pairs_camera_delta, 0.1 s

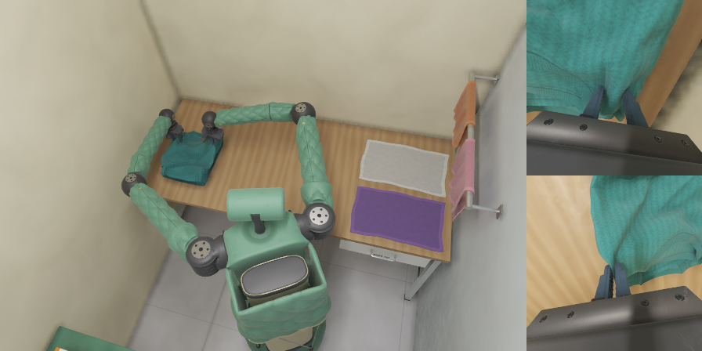R -275 -185 2214, 1 51 86, -96 -24 16, 6. L -516 -217 2348, 10 53 84, -96 -18 23, 36. Base. Camera 2698, -10 -53 -84

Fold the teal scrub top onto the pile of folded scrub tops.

R: position x=+0 y=+0 z=+0 rotation rx=+0.0 ry=+0.0 rz=+0.0 grip=+1 | L: position x=+0 y=-2 z=-3 rotation rx=+0.2 ry=-0.1 rz=+0.0 grip=+10 | base forward=+0 left=+0 turn_left=+0.0
